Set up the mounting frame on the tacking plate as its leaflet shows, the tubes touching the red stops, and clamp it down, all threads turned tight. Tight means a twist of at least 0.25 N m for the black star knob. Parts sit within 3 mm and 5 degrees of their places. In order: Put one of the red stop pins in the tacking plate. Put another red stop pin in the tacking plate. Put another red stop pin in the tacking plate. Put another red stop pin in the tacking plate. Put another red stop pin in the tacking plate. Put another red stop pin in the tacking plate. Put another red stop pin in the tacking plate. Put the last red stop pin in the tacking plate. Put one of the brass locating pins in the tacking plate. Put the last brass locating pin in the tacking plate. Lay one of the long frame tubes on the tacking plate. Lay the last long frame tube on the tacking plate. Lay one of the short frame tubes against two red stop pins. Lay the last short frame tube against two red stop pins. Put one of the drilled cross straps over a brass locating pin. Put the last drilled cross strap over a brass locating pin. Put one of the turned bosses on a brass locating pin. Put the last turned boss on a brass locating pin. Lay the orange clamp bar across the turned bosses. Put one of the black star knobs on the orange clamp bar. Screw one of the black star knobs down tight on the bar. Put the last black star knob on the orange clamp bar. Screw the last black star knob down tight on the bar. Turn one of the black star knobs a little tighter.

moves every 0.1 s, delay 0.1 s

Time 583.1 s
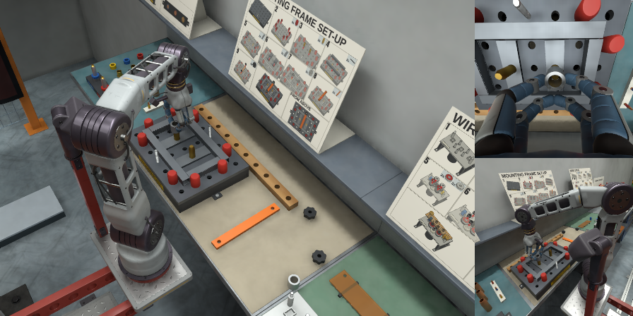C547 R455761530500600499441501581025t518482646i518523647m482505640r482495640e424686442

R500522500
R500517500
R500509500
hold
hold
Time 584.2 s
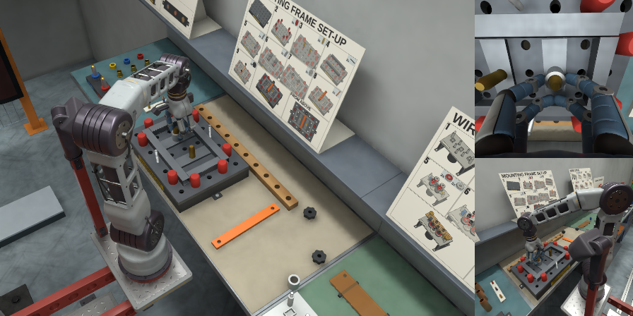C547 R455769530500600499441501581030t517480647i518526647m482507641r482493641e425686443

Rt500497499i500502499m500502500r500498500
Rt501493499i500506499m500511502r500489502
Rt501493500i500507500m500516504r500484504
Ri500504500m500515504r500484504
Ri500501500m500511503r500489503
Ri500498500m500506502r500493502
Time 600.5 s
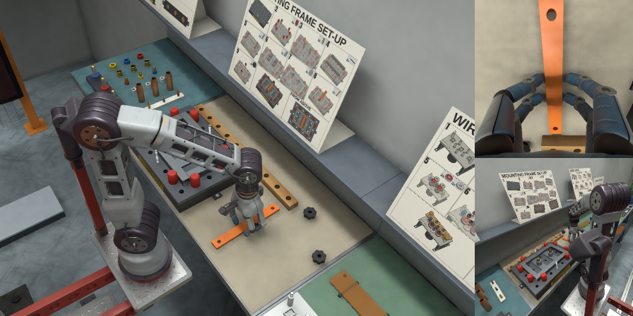C547 R509787450501600500440501580034t518478647i518527646m482524646r482473647e422686450

Rt500506500i500499500m500496500
Rt500501499m500496500r500506499
Rm500501500r500506500
Ri500499500r500505500
Rm500499500r500501500
Rt500513495i500481494m500481493r500517493
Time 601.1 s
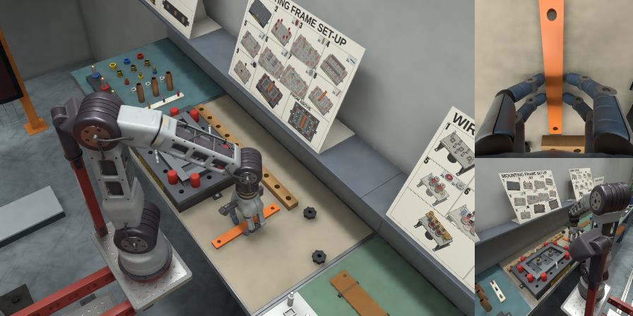C547 R509787450501600500440501580032t518480647i518528646m482522647r482480647e422686450

Rt500524489i500465485m500464483r500533483
Rt500532483i500456476m500456473r500543473
Rt500530484i500463480r500541475
hold
Rm500457475
hold
R500502500500501500500
hold
R500496500
R500486500
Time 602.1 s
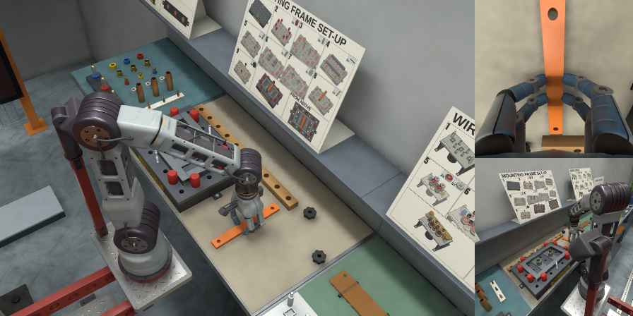C547 R509787450501600501441500580021t519483645i518520644m482520646r482483645e422686450

R500470501t500528485m500457474
R499457502
R494452508
R486456519
R478467531
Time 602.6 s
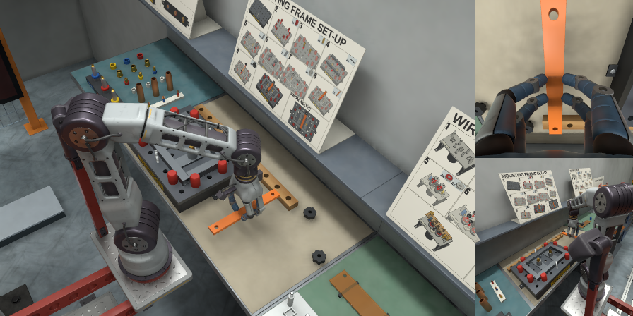C547 R507770453502600500441501581021t519483645i518520644m482520645r482483645e415686450

R472480538
R469489542
R468493543500501501500
R469493543
R469493543
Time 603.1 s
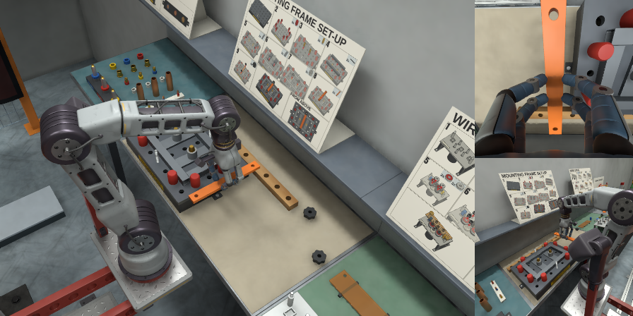C547 R492761473501600499442501581021t519483645i518520644m482520645r482483645e403689442

R469493544
R469493544501501500500
R469493544
R469493544
R469493544
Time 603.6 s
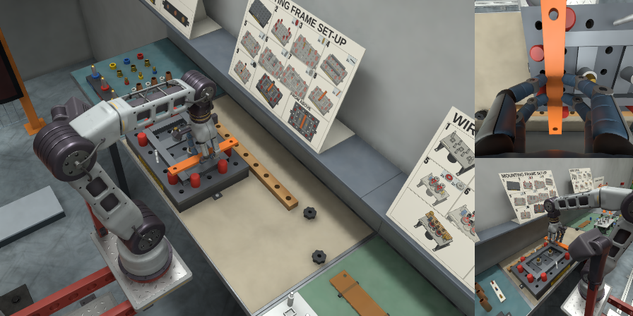C547 R475758496502600499442502582021t519483645i518520644m482520645r482483645e405690430

R469493543501501501500
R472494539
R477496532
R484502523
R491508514
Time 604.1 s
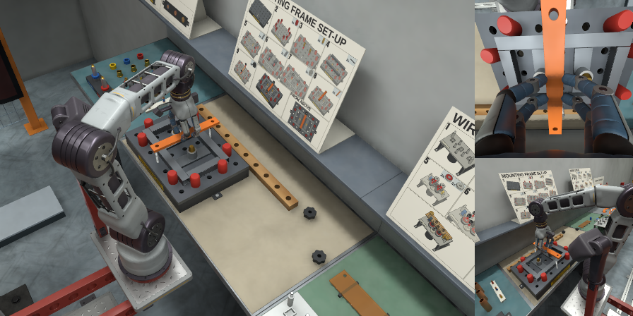C547 R460756515501600500443501582021t519483645i518520644m482520645r482483645e417688430

R496509506
R499505502
hold
hold
hold
R500501500500499500500
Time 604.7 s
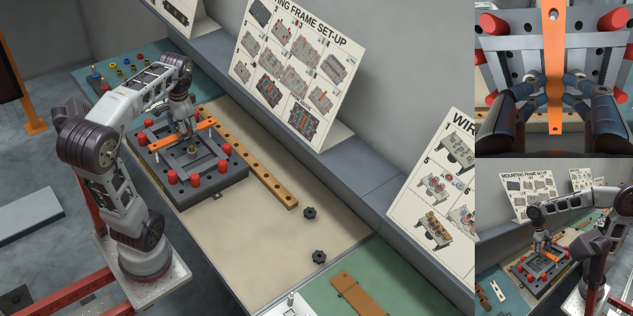C547 R458759518501600500443500582021t519483645i518520644m482520645r482483645e419688432

R500505499
R500507499501499500500
R501507500
R500509500
R500512500
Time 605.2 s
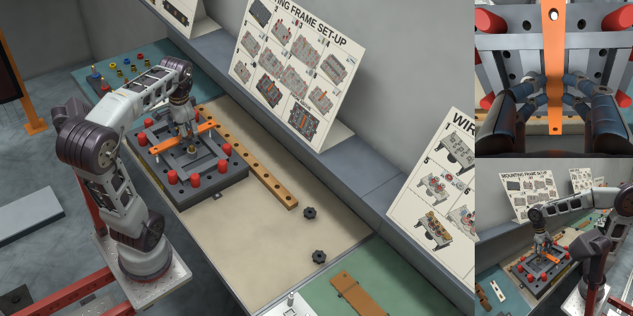C547 R458762518501600501442500581021t519483645i518520644m482520645r482483645e419688431

R500512500
R500511500
R500506500
Rt500528486i500462479
hold
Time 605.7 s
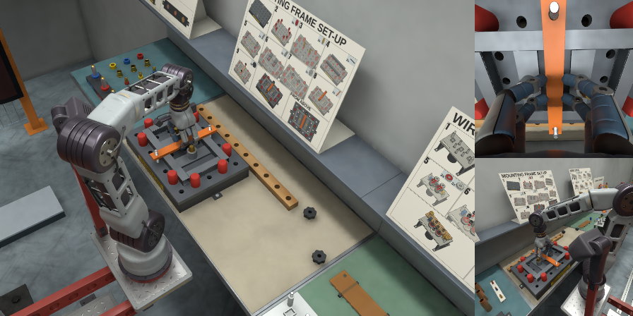C547 R458768518501600501442500581021t519483645i518520644m482520645r482483645e419688432

hold
R500500500t500515494i500479492m500475490r500523490
Rt500500499i500499500m500499500r500501500
Rt500499500i500501500m500501500r500499500
hold
Rt500500499
Rt500499500i500500499m500500499r500500499
R500494500i500501500m500501500r500499500
R500483500t500499500r500499500
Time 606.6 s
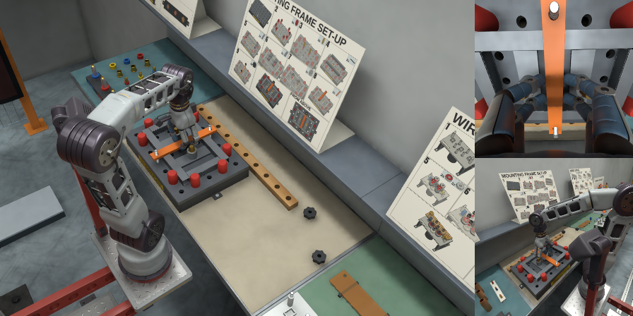C547 R458768518501600501442500581027t519480645i518523645m482522646r482480646e419688432

R504472496t500499500r500499500
R511465489t500498500i500501501r500497500
R521472479t500497501i500502502m500501501r500496501
R531488470500501499500t500497501m500502501
R538501464500501498500t500497501r500497501
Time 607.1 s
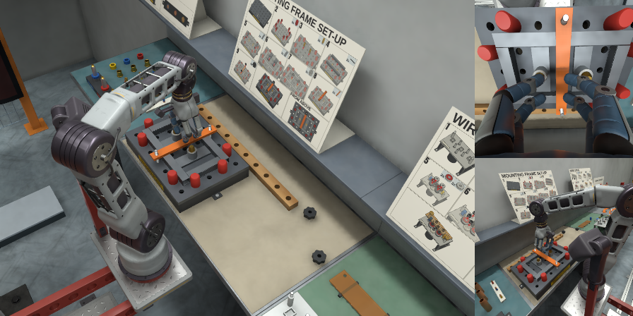C547 R463755513501600502442499581031t519478646i518524646m482523646r482477646e416688430

R540507462500501498500
R541510461500501498500t500498500m500501500
R541511461500501498500r500499500
R540511461500501498500i500501500m500502500r500499500
R540511462500501498500m500501500
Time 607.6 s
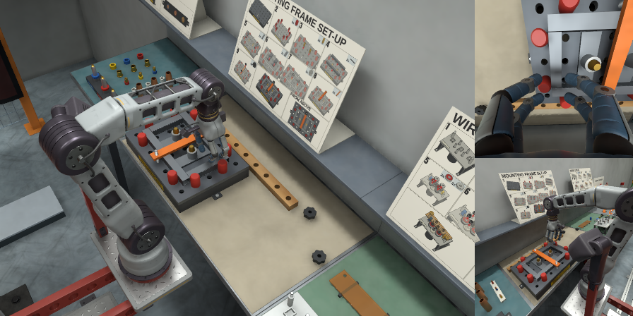C547 R485758494503600503444499583035t519474646i518525647m482525647r482475647e407689435

R541511462500501498500t500499500m500501500r500499500
R541511461500501498500i500501500
R541511461500501498500m500501500r500499500
R541510461
R542510462500501497500t500499500i500501500m500501500r500499500
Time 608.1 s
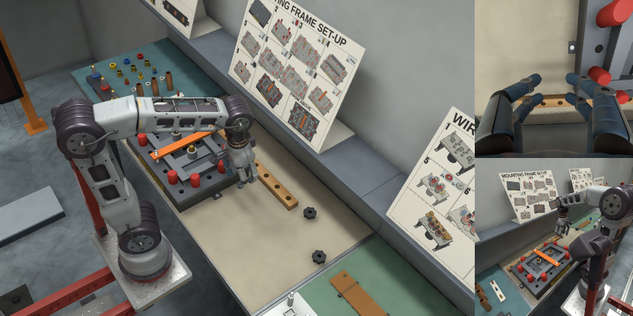C547 R506763474505600505445499584037t519473646i518527647m482527647r482474647e412687446

R541511462
R541511461500501498500i500501500m500501500r500499500
R542511461500501498500
R541511462t500499500i500501500m500501500r500499500
R541511462500501498500
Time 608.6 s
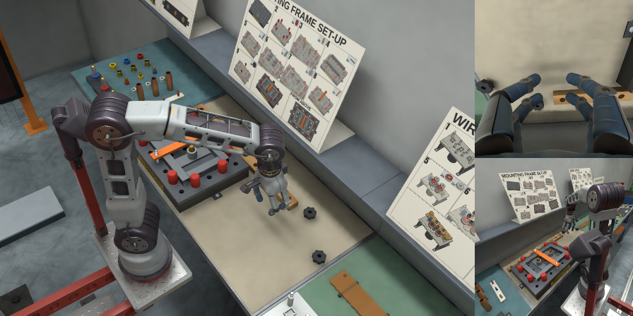C547 R528768454508599506446499584039t519472646i518528647m482528647r482472647e431686450

R542511461500501498500i500501500m500501500r500499500
R541510461500501498500
R540510462500501498500t500499500i500501500r500499500
R539510463500501498500
R534510469500501498500
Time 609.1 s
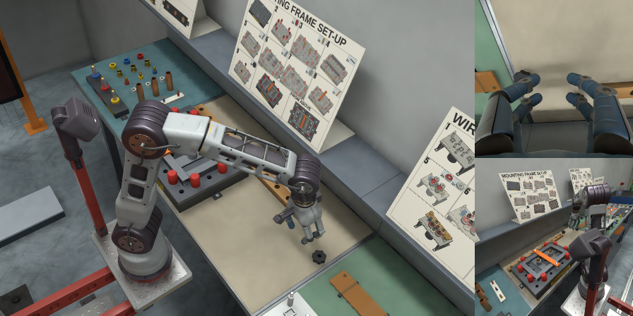C547 R550773434511599507447500585041t519471647i518529647m482529647r482471647e453689445

R525509478
R514506487
R506504494500500499500
hold
hold
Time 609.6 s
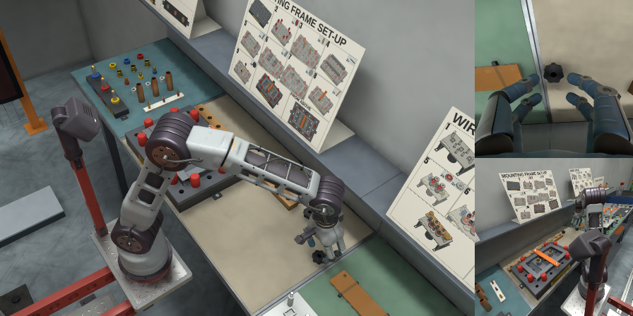C547 R562777423512599507448500585042t519471647i518529647m482529647r482471647e465693441

hold
R499508501
R499516501
R500518500
R500514500
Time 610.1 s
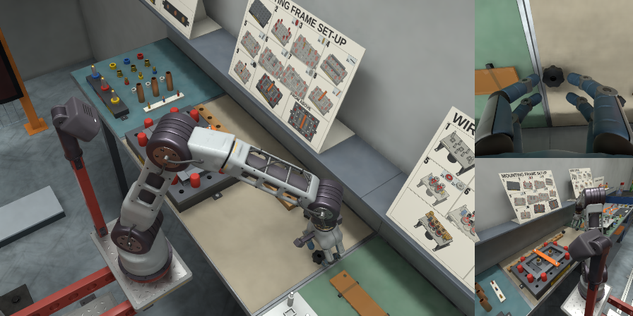C547 R562782423513599507448500585042t519471647i518529647m482529647r482471647e465693441

R500508500
R500503500
hold
Rt500502500i500498500m500497500r500502500
Rt500505500i500494500m500494500r500506500
Rt500508500i500491500m500491500r500509500
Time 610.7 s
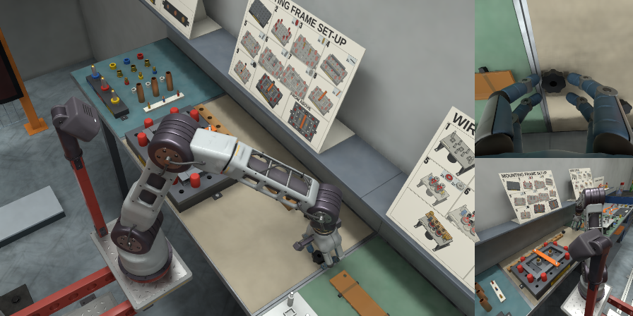C547 R562785423513599507448500586042t519471647i518529647m482528647r482471647e466694440

Rt500510500i500489500m500489500r500511500
Rt500502500i500499500m500494500r500506500
Rt500499499i500500499m500495499r500506499
Rt500511496i500484494m500488495r500512495
Rt500521492i500470488m500476488r500524488
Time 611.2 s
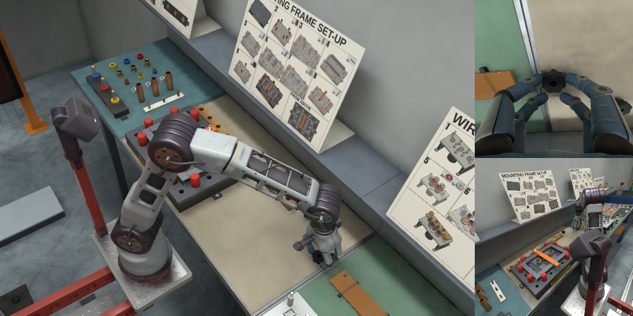C547 R562784423513599507448500586033t519475647i518525647m482517647r482482647e466694440

Rt500528488i500462481m500469482r500530482
Ri500463482m500478488r500521488
Rm500480489
hold
Ri500463482
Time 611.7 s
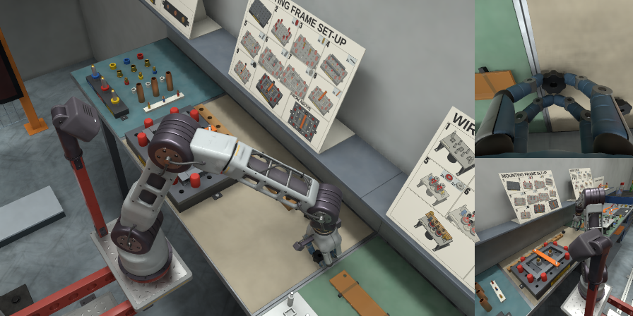C547 R562785423513599507448500586027t519479646i518522646m482505641r482494641e466694440

R499498500
R498489502
R496479505
R489476517
R480479530
R472484540
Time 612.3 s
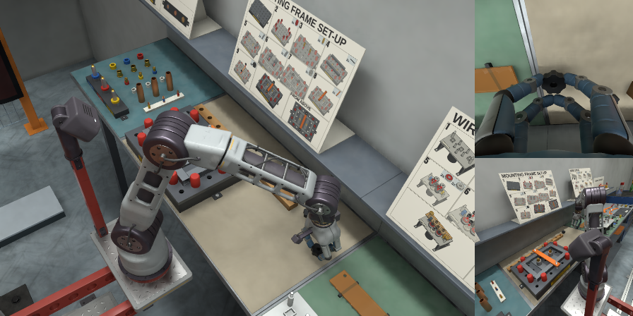C547 R559778426513599507448500586027t519478646i518522646m482505641r482494641e462692442

R469489543
R469490545
R469490545
R468490545
R468491544
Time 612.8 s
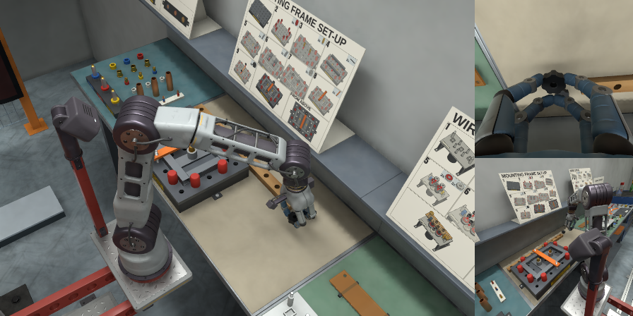C547 R543771449513599507448501586027t519478646i518522646m482505641r482494641e443687449

R468490544
R469490545
R469490545
R468490545
R468490545
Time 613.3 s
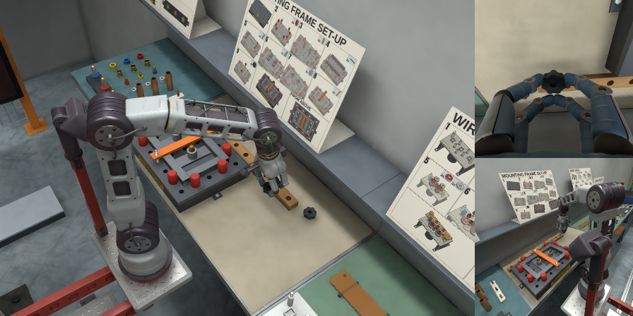C547 R526766472513599507448501586027t519478646i518522646m482505641r482494641e426686450

R469491545
R469490545
R469490545
R469490545
R469490545
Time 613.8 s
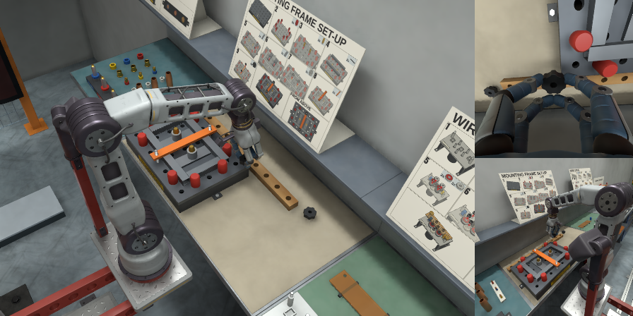C547 R509761496513599507448501586027t519478646i518522646m482505641r482494641e419686445

R469489545
R469490546
R469490546
R470491544
R473493539
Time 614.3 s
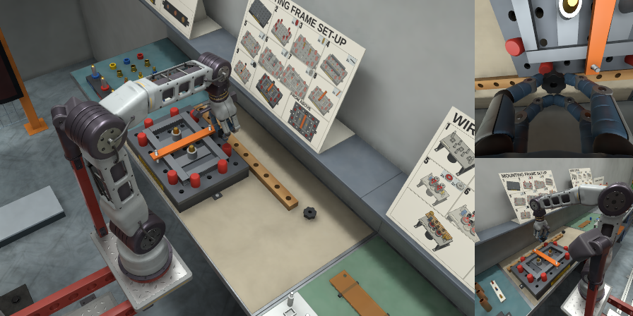C547 R491755520513599507448501586027t519478646i518522646m482505641r482494641e421686443

R478496533
R486503522
R494510511
R498508504
hold
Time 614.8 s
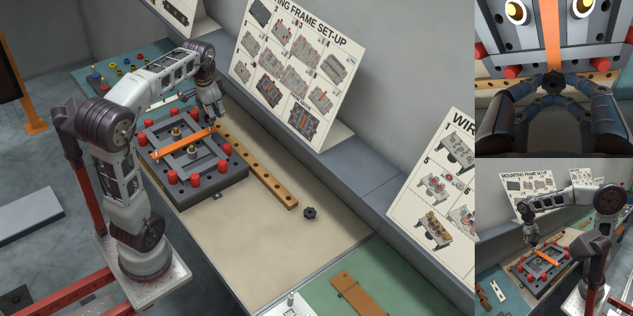C547 R481755534513599507448500586027t519478646i518522646m482505641r482494641e426686447

hold
hold
R499503499502500499500
R498506499503500497500
R499508499
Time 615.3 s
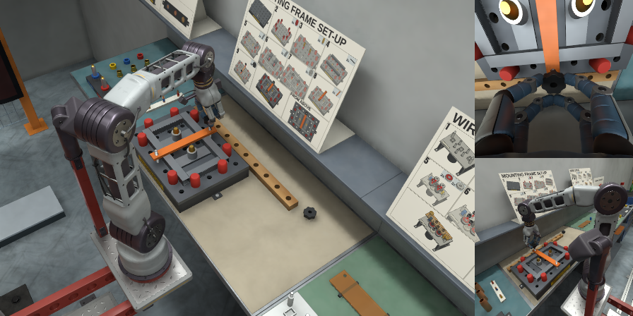C547 R481757534513599509448499585027t519478646i518522646m482505641r482494641e425686447

R500508499
R500509500
R500508500
R500506500
hold
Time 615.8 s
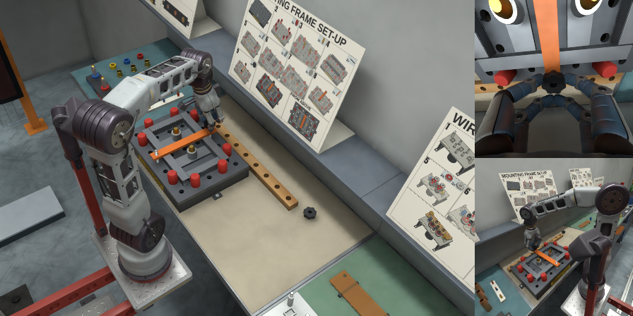C547 R481761534515598510448499585027t519479646i518522646m482505641r482494641e425686446

hold
Rt500513496i500480493m500490495r500511495
Rt501500500i500499500m500499500r500501500
Rt500499500i500501500m500501500r500499500
hold
Rt500500499m500500499r500500499
Rt500499500i500500499m500501500r500499500
Rt500495500i500504500m500505501r500495501
Rt499490500i500509500m500515503r500484503
Rt499492500i500508500m500519503r500482503
Rt500497500i500503500m500517503r500485503
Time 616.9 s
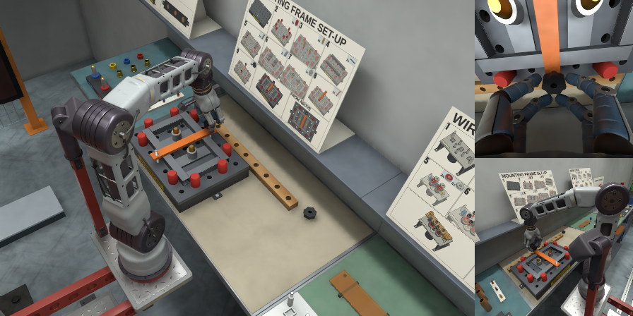C547 R480761534515598510448499585040t519472646i518528646m482512643r482487643e425686446

Rt500501501i500499500r500491502
Rt500502500m500505501r500495501
R500496500t500502500
R500489500t500501500m500502500
R499486500499498500500i500499500m500500501r500501500
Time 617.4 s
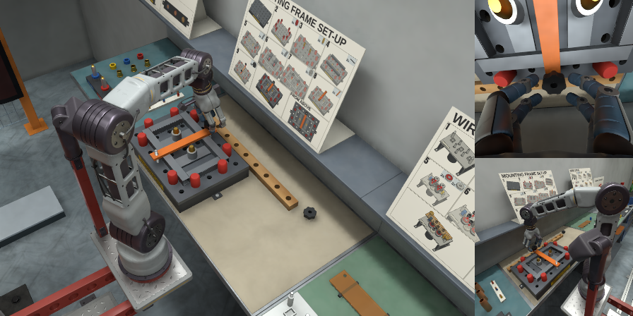C547 R481761534515598510448499585045t518470646i518530646m482529646r482471646e425686446

R499490500497493501500t500503499i500494499m500494499r500506499
R499495499496488502500t500501500i500499500m500499500r500501500
R499497499496485503500t500502500i500497500m500497500r500502500
R499497499496484504500t500508499i500489498m500490498r500510498
R499498499495484504500t500502500i500498500m500499500r500501500
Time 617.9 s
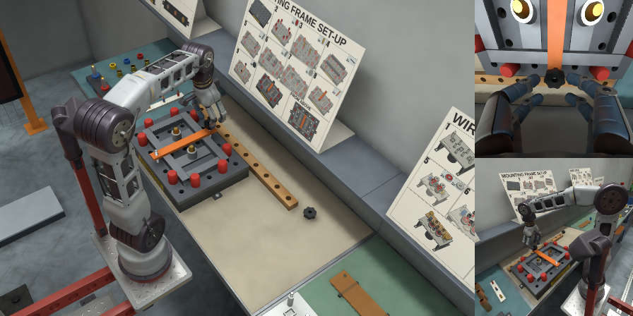C547 R480756533511599508436501577040t518472646i518528646m482527646r482473646e425686447

R499498499496484504500i500499500m500499500r500500501
R499498499496483504500t500499501i500503501m500503501
R498499499497485504500t500499501i500501501
R498501500497488503500t500504499i500494499m500494499r500507498
R499501500498492502500t500501500i500499500m500500501r500501500
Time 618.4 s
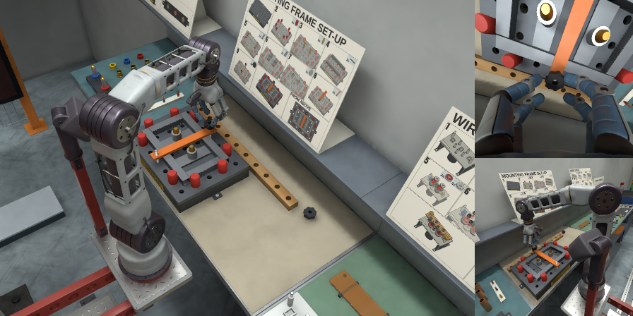C547 R479755533503600502416501554034t518474647i518524646m482524646r482475647e428686451

Rt500503499i500496499m500497499r500504499
R500500499t500500501i500502501m500503501r500497501
Ri500502501
hold
R500502500m500501500
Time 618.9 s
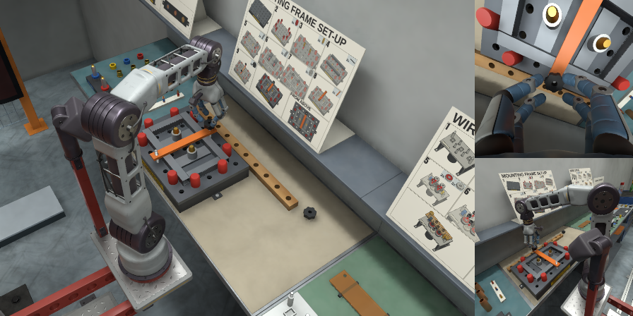C547 R479756532501600501412500548030t518477647i518522646m482523646r482477646e428686452

R500506500
R499510500
R499512500
R500512500
R500509500
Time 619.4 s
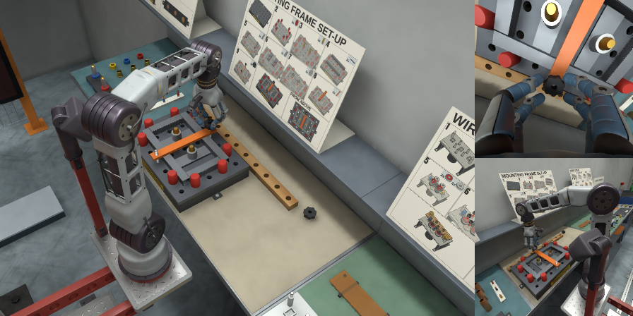C547 R478759532501600501412500548031t518476647i518523647m482523647r482476646e428686452

R500505501
hold
hold
hold
R500500499500478500500
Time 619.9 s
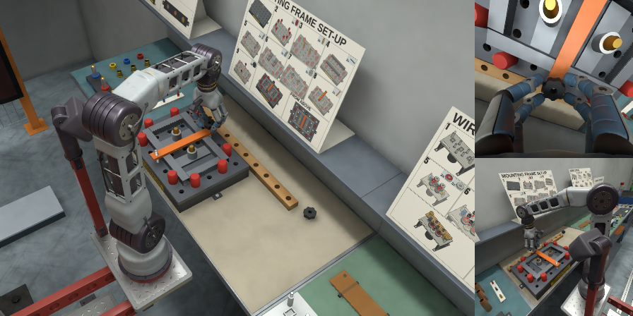C547 R478762533501600501412500548031t518476647i518523647m482523647r482476646e429686452

R500500500500456500500
R500500500500447500500
R500500500500446500500t500502500i500498500m500498500r500501500
R500500500500446500500t500506500i500495500m500495500r500505500
R500500500499450500500i500495500
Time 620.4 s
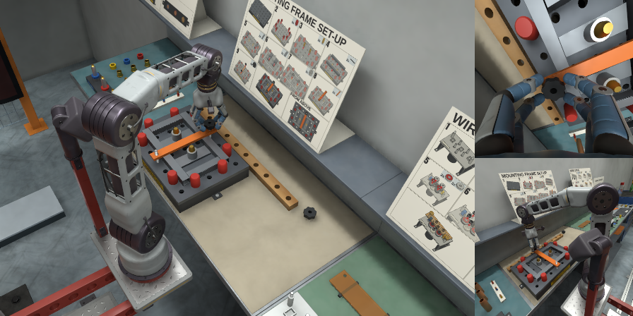C547 R478762532500600501404501470029t518478647i518522647m482523647r482477646e428686452

R500500500499468500500t500506500i500494500m500495500r500505500
R500500500500488500500t500504500i500495500m500495500r500505500
Rt500502499i500498499m500499499r500501499
R500500500500504500500t500505498i500493497m500494498r500506498
R500501500500522500500t500508497i500488495m500489496r500511496
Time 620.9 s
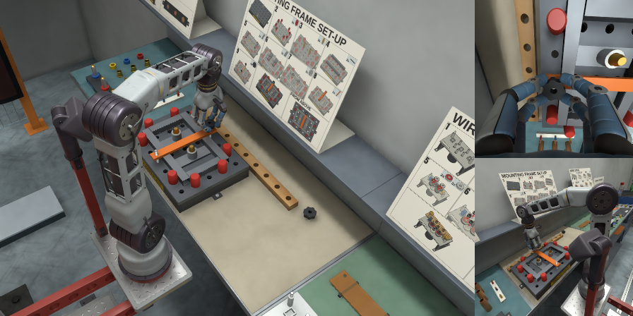C547 R478762532500600501422501437018t518483647i518517647m482518646r482482646e429686452

R500500500500543500500t500509496i500487495m500487495r500513495
R500500500501553500500r500511496
R500500500501555500500t500509496i500488495m500488495r500512495
R500499500500555500500t500510496i500485494m500486495r500514495
R500499500500555500500t500511495i500484493m500484493r500516493
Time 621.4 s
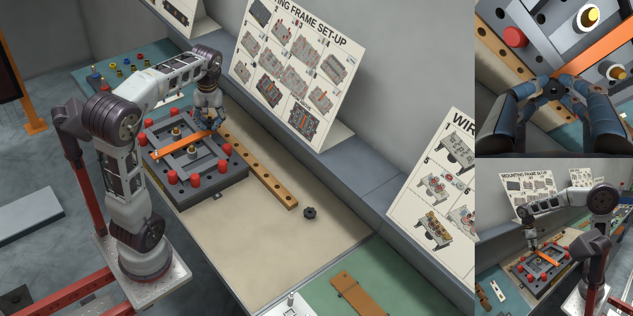C547 R478762532501600501401500513013t519485646i518515646m482515646r482484646e428686452

R500499500500555500500i500483493m500483493
R500499500500556500500t499511495r500516493
R500499500500556500500
R500499500501555500500
R500499500501555500500
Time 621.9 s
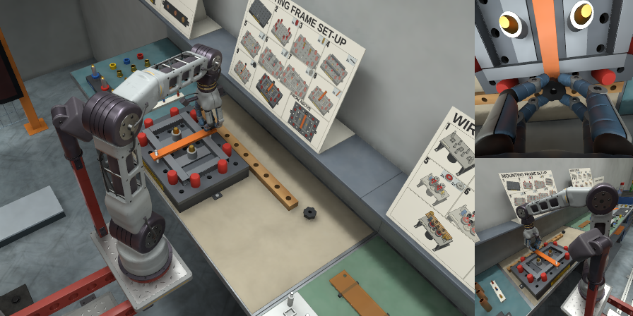C547 R478762533501600500459500591012t519486645i518514646m482515645r482485645e429686452

R500499500500555500500
R500499500500555500500
R500499499501555500500
R500499499501556500500
R500499499500556500500t500508497i500487495m500487495r500512495
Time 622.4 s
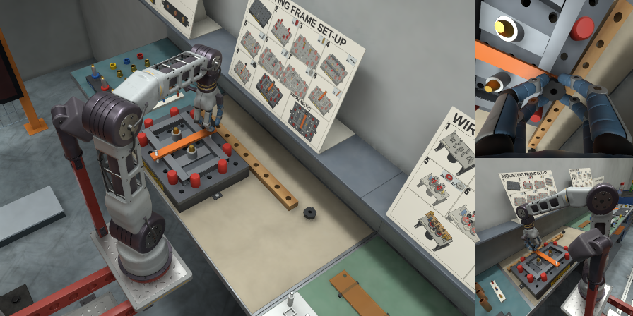C547 R478762533501600501555499584012t519486645i518514646m482515646r482485645e429686452

R500499500500555500500t500503499i500495499m500496499r500504499
R500499499500551500500t500499500i500500499m500501500r500499500
R500499499500533500500i500501500
R500500499500513500500t500499500r500499500
Ri500501500m500500499r500499500
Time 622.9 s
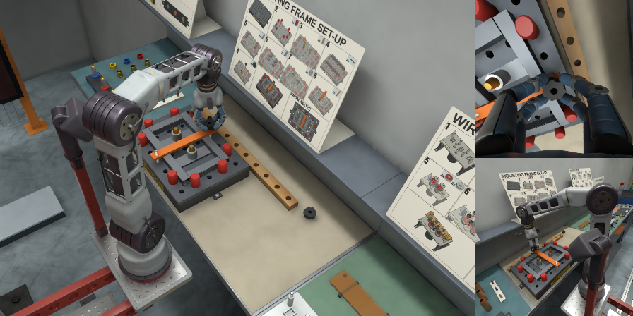C547 R478762533501600500598499519016t519484646i518516646m482517646r482483646e429686452

Rt500498500i500502500m500502500r500497500
Rt499494500i500506500m500505500r500494500
R500500500t499492500i500507500m500506500r500494500
Rt499495500i500506500m500504500
R500500500500496500500i500503501m500502501r500499501
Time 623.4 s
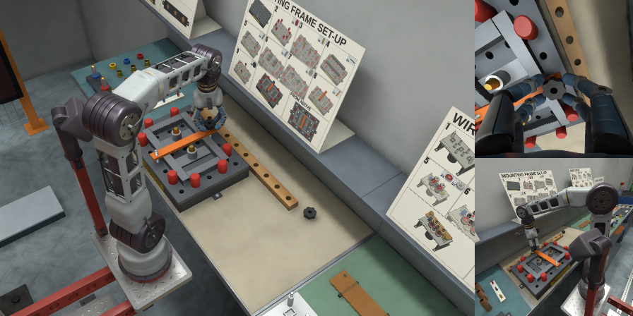C547 R479762532501600500598499519029t518477646i518522646m482522646r482477646e429686452

R500500500500477500500r500500501
R500500500500457500500i500499500
R500500500500447500500i500499500
R500500500500445500500
R500500500499445500500
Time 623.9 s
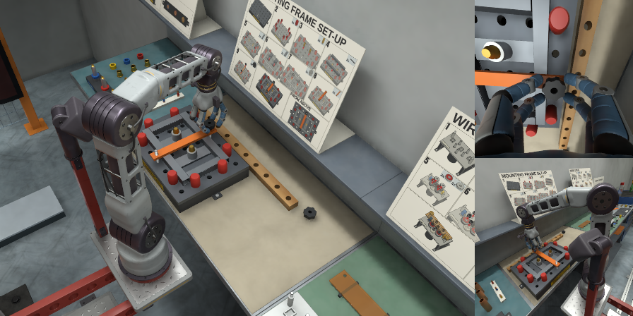C547 R478762532501600501569499572031t518476646i518524647m482523647r482477647e429686452

R500500500499445500500
R500500500500445500500
R500500500500445500500t500500501
R500500500499445500500
R500500500499444500500
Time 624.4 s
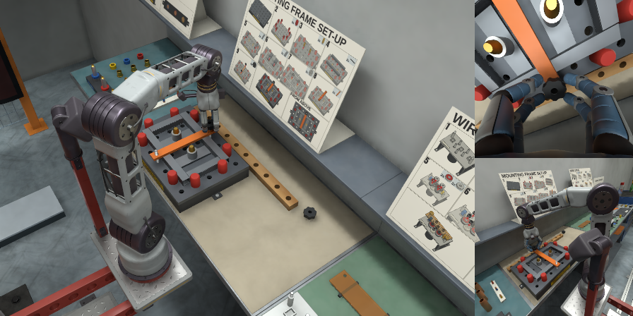C547 R478762532501600501476499597031t518476647i518524647m482523647r482477647e428686452

R500500500500444500500
R500500500500445500500
R500500500500445500500
R500500500500445500500
R500500500500445500500
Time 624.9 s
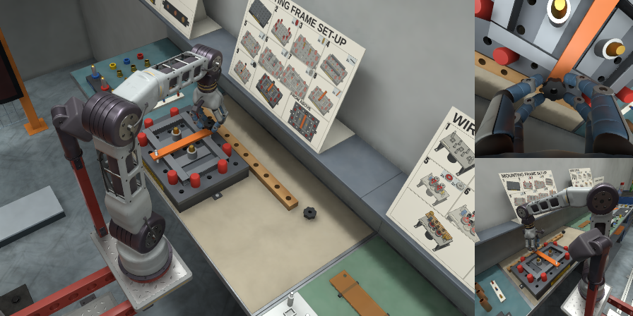C547 R479762532500600501405500531031t518476647i518524647m482523647r482477647e429686452

R500500500499445499500t501503500i500498500m500498500r500502500
R500500500499445499500t501506500i500495500m500494500r500505500
R500500500500448500500t500506500i500495500r500505500
R500500500500467500500t500506500i500494500m500494500r500505500
R500500500500488500500t500502500i500497500m500498500r500502500
